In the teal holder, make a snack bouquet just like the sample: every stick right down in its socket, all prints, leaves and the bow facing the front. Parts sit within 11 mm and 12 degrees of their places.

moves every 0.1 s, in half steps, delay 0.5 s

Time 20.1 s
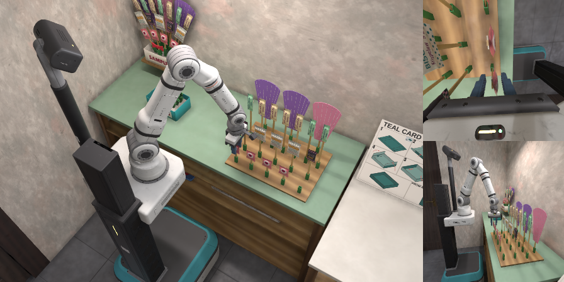C551 R506861535501600500445501417034e461721521

hold
hold
hold
R500498500500500500495
hold
hold
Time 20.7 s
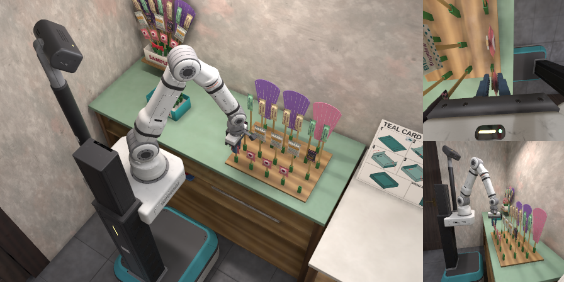C551 R506862535501600500444501417013e462722521

R500500500500500500504
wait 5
R498484499
R498468499
R498454499
R499448502
R496452507
R486460515
R469466533499500497500
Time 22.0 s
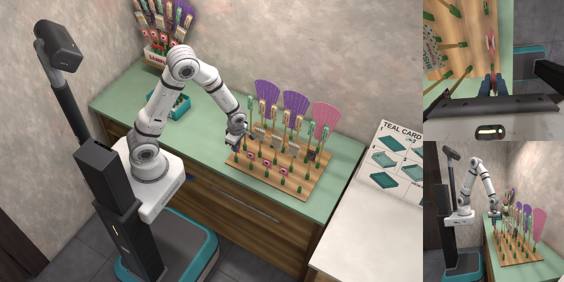C551 R506859535501600500444501417012e461721521

R451470552498500496500
R435476568497500494500
R427484578497500494500
R423488580497500494500
R422490582497500494500
